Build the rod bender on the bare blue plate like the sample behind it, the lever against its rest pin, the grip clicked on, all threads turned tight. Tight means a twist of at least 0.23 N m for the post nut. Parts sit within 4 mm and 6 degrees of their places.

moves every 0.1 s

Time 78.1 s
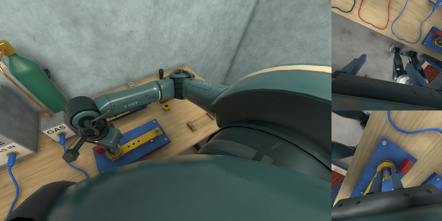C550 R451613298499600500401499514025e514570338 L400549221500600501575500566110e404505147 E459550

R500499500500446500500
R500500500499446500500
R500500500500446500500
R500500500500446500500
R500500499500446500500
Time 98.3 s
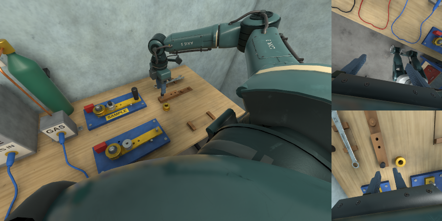C550 R494606372501600500551500414034e563533347 L400548221500600501575500566110e404505147 E459550

R505504510
R501501503
hold
hold
hold
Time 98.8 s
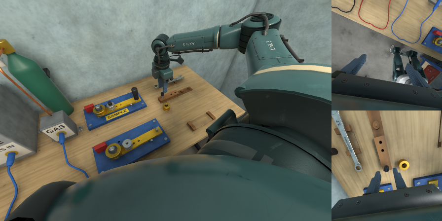C550 R496607375500600500551500414034e563534347 L400548221500600501575500566110e404505147 E459550

R499506500
R498513500
R498517499
R499517499500499501500
R500515500
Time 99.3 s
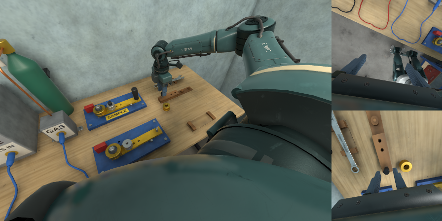C550 R495613375500600500552500414034e562536347 L400548221500600501575500566110e404505147 E459550

R501511501500500500500
R500505500
hold
hold
R500500500500500500466
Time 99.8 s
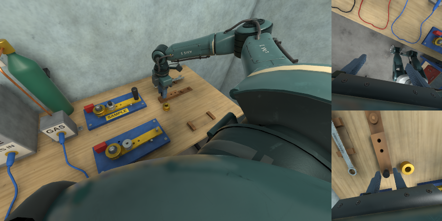C550 R495616375500600500552500414034e561537347 L400548221500600501575500566110e404505147 E459550

hold
hold
hold
hold
hold
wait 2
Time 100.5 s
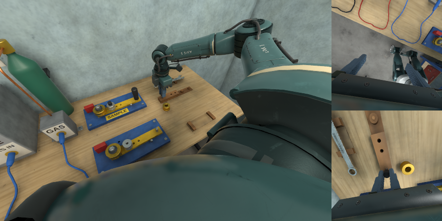C550 R495616375500600500552500414016e561537347 L400548221500600501575500566110e404505147 E459550

R500493500e502495500
R500485500e502491499
R499478498
R497475495
R492474484
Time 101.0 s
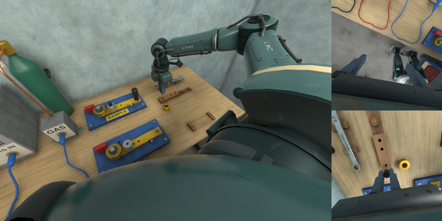C550 R494609374500600500552500414016e563535347 L400549221500600500575500566110e404505147 E459550

R486475471
R482481461
R479489456
R478494454
R479497454e483495504
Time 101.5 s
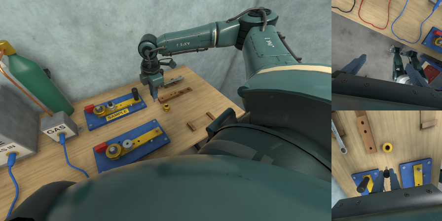C550 R485600353500600501552500414016e559532348 L400549221500600500575500566110e404505147 E459550

R479498454e478493504
R478498454
R479498454
R479499454
R479499454
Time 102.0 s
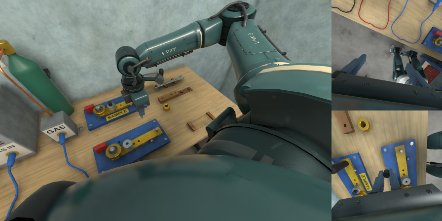C550 R474599328501600501552500414016e544529350 L400548221500600500575500566110e404505147 E459550

R479499454499500501500e462496499
R480501456
R481504460
R486508470
R492510482
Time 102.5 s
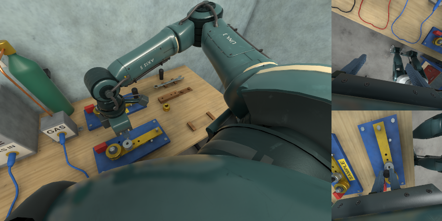C550 R464601306500600500552500414016e524529348 L400549221500600500575500566110e404505147 E459550

R497508493
R499503498
hold
hold
R500501500
R500503501499500500500
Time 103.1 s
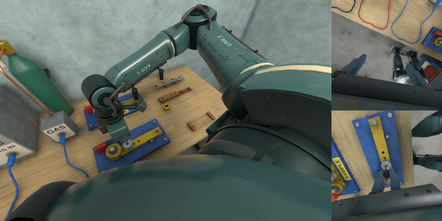C550 R463603304500600500552500414016e522530348 L400549221500600501575500566110e404505147 E459550

R499505501
R500505501
R500505500
R500505500
R500506500
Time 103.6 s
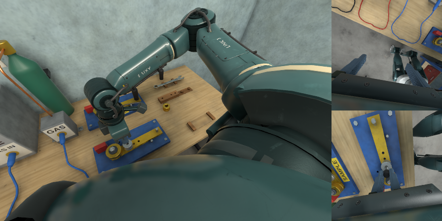C550 R463605304500600499552499414016e522532348 L400549221500600501575500566110e404505147 E459550

R500505500
R500505500
R500505500
R500505500
R500505500
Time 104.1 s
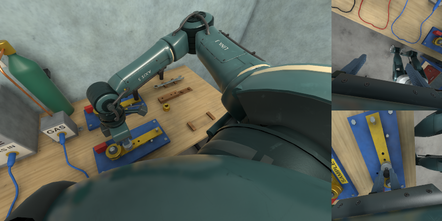C550 R463608304500600499551499414016e522534348 L400549221500600501575500566110e404505147 E459550

R500505500
R500505500
R500505500
R500505500
R500505500
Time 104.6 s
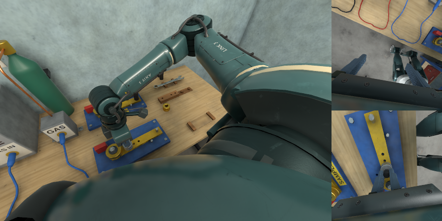C550 R463611304500600499551499414016e521535348 L400549221500600501575500566110e404505147 E459550

R500505500
R500505500
R500505500
R500504500
hold
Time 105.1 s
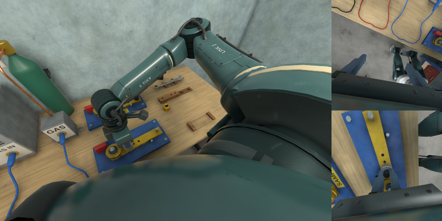C550 R463614304500600499551499414016e521537348 L400549221500600501575500566110e404505147 E459550

hold
R500501500500500500513
hold
hold
hold
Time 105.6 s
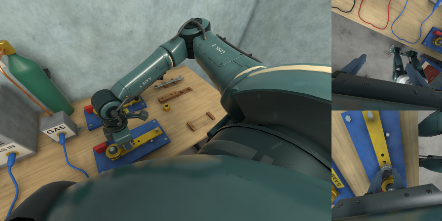C550 R463614304500600499551499414029e521537348 L400549221500600501575500566110e404505147 E459550

hold
hold
R500489501
R502478505500499499517e507484502
R506477520502495498500
R511482537504491498500
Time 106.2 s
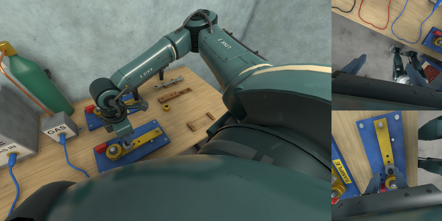C550 R464608308501600500554500416039e524533349 L400549221500600501575500566110e404506147 E459550

R514490547505488497500
R515495551506487496500
R514498552506487496500
R514499552506487497500
R515500552507486497500
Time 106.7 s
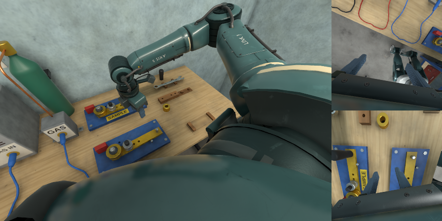C550 R472604338505599512574504433046e538530350 L400549221500600501575500566110e404506147 E459550

R515500552507486497500
R514500552506486496500e517497499
R514500552506487496500e513495498
R514499552507487497500
R514499552506486497500
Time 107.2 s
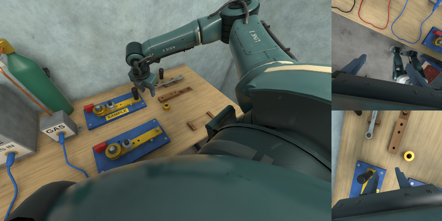C550 R480603366506596525589506455046e548527349 L400548221500600501575500566110e404505147 E459550

R514499552506486496500
R514500551506487496500
R514500551507487497500
R513500551507486497500
R513499551506486497500
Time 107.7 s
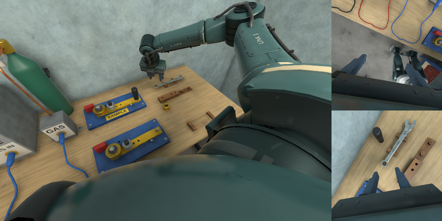C550 R487603395504593538598504479046e552529349 L400548221500600501575500566110e404505147 E459550

R513499551506487497500
R513500550506487497500e497502501
R512500546506488497500
R508501536505491498500
R505504524503494498500
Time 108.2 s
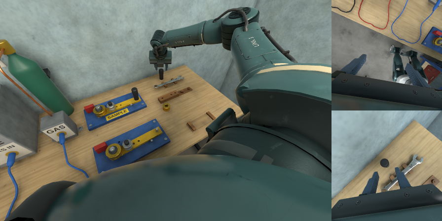C550 R493604418500589546600500499046e551532349 L400548221500600501575500566110e404505147 E459550

R501502512
R500500503501499500500
hold
hold
R498508505
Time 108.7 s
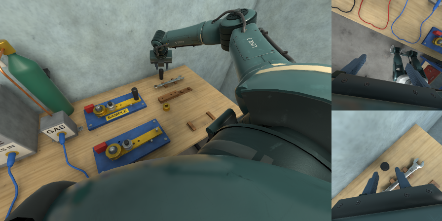C550 R493604420500588547600500501046e550532350 L400548221500600501575500566110e404505147 E459550

R496517510
R496523512
R498523512
R500519510
R500513507
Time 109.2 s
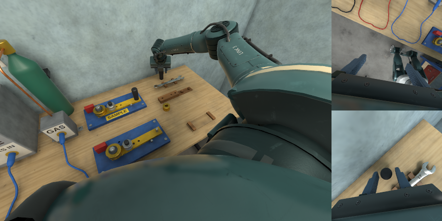C550 R492615426500588547600500501046e542539350 L400548221500600501575500566110e404505147 E459550

R500507504
hold
hold
R500500500500500500460
R500500500500500500460
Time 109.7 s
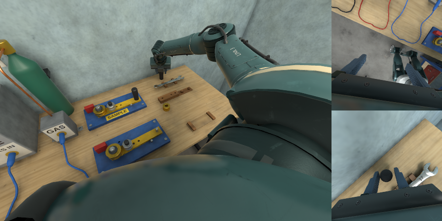C550 R492616427500588547600500501036e541541350 L400548221500600501575500566110e404505147 E459550

R500500500500500500460
hold
hold
hold
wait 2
R500489495
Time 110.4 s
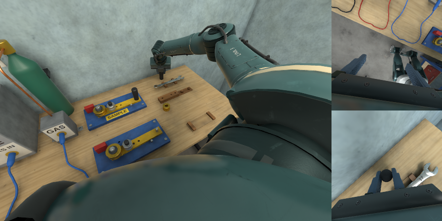C550 R492616427500588547600500501028e541541350 L400548221500600501575500566110e404505147 E459550

R500478487500502500500
R499476472500505500500
R499481457499507500500
R500488448499508500500
R500493445500508500500
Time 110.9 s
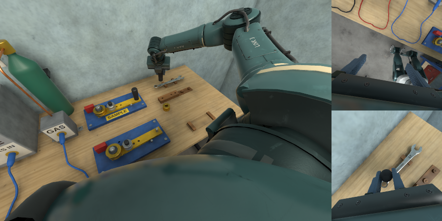C550 R492606406505588547600500490028e552532349 L400548221500600500575500566110e404505147 E459550

R499496444500508500500e513490497
R499497444499508500500e507491498
R499497444499509500500
R499497443499509500500
R499497443499508500500
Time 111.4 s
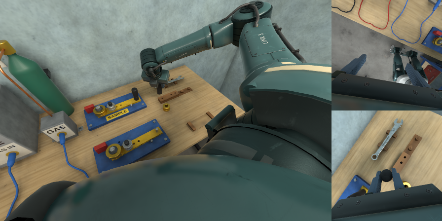C550 R492604379511588546597500477028e556529348 L400549221500600500575500566110e404505147 E459550

R499497443499508500500
R499497443500509499500
R499497443500509499500
R499497443499508500500e475497502
R499498443499508500500
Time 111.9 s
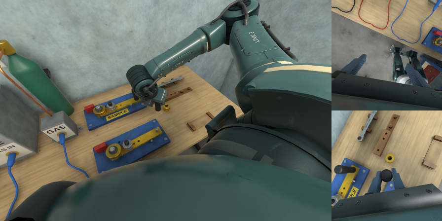C550 R492602348518588544593500462028e548528349 L400549221500600500575500566110e404505147 E459550

R499498444499508500500
R499499447499508499500
R499501458499506499500
R499503471500504500500
R500502485
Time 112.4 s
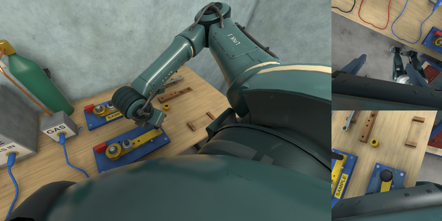C550 R492602323523588541587500451028e532529349 L400548221500600500575500566110e404505147 E459550

hold
R500500500
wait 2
R500502501499500500500
R499505502
R499506502
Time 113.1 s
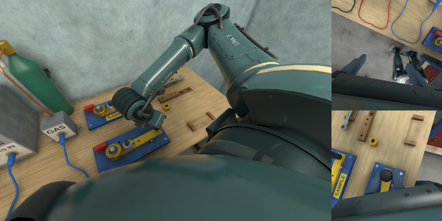C550 R491603324523589540587499451028e531530350 L400548221500600501575500566110e404505147 E459550

R500505500
R500505499
R500505500
R500505500
R500506500
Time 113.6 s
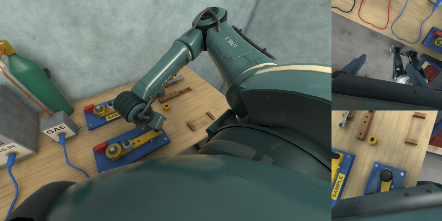C550 R491606324523589540587499451028e531532350 L400548221500600501575500566110e404505147 E459550

R500505500
R500505500
R500505500
R500505500
R500505500
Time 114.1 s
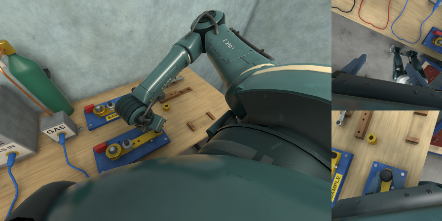C550 R491609324523589540587499451028e530534350 L400548221500600501575500566110e404505147 E459550

R500505500
R500505500
R500507500
R501509500
R501512500
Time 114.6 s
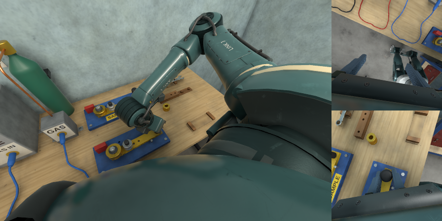C550 R491610324524588541587500451028e529534350 L400549221500600501575500566110e404505147 E459550

R501514500
R500501501499500500500
hold
hold
hold
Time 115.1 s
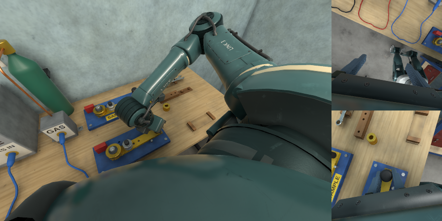C550 R491610324524588541587499451028e529534350 L400548221500600501575500566110e404505147 E459550

hold
hold
R500498499
R501497499499500501500
R500496500
hold
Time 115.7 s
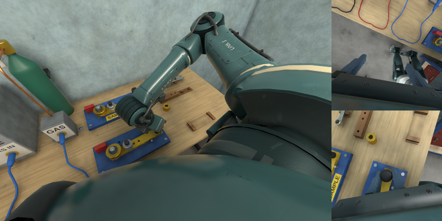C550 R491610324523589540587499451028e530534350 L400548221500600500575500566110e404505147 E459550

R500497500500500500500
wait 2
R501500499
R502501498
R502501496
R503500496
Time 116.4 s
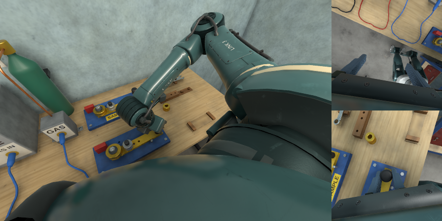C550 R492610323523589540587500451028e530534350 L400548221500600500575500566110e404505147 E459550

R502499496
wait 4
R500500499500500500500
hold
hold
hold
R500500500
hold
hold
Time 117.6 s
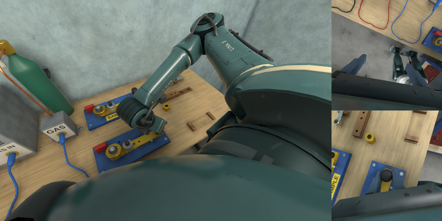C550 R492610323523589540587500451028e530535350 L400548221500600501575500566110e404505147 E459550

hold
R500500500500500500513
hold
hold
hold
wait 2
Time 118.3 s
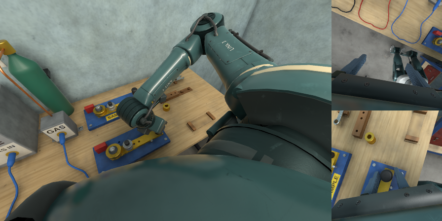C550 R492610323523589540587500451041e530535350 L400548221500600501575500566110e404505147 E459550

R498491495
R496480490500500499529
R496469489
R499463493500500500500e499472497
R509466505e517466498
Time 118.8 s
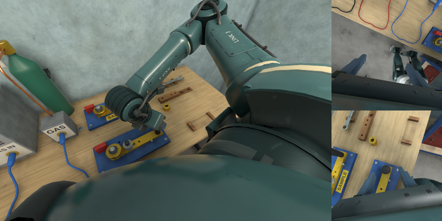C550 R491598319523589540587499451063e528527349 L400549221500600500575500566110e404505147 E459550

R519474516e535476499
R519482518
R514488514
R507493508
hold
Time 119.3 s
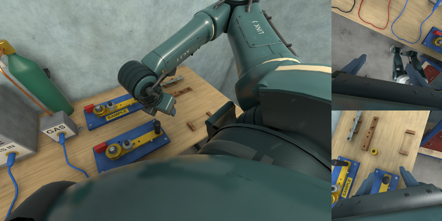C550 R499588326523589540587499451070e543520348 L400548221500600501575500566110e404505147 E459550

hold
hold
hold
hold
hold
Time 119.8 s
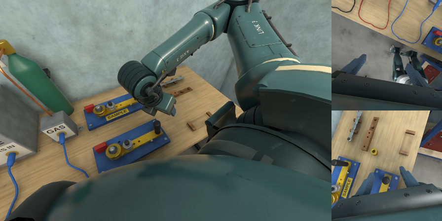C550 R499588326524589540587499451070e543520348 L400548221500600501575500566110e404505147 E459550

hold
hold
hold
hold
hold
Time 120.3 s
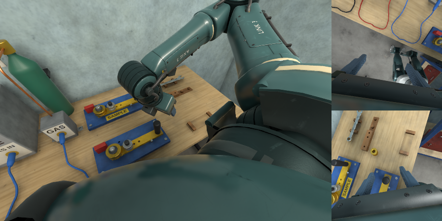C550 R499588326524588540587499451070e543520348 L400548221500600501575500566110e404505147 E459550

done
